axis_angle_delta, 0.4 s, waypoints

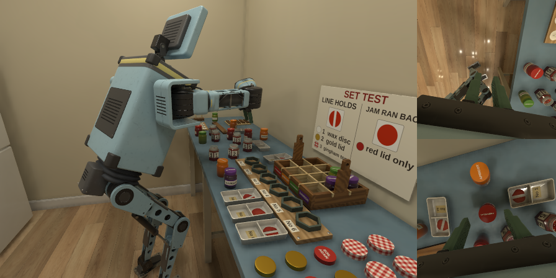R 646 -119 136, 22 -14 -97, -50 -86 1, 68. L 329 312 225, -1 0 -100, 75 -66 -1, 22. Base. Camera -410 -960 460, 62 72 -32, 76 -65 -1

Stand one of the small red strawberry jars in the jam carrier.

right position: 0.1 0.0 -6.7; rotation: 0.77 -0.63 -0.01 0.2
left position: 0.0 0.0 0.0
base: 0.0 0.0 0.0
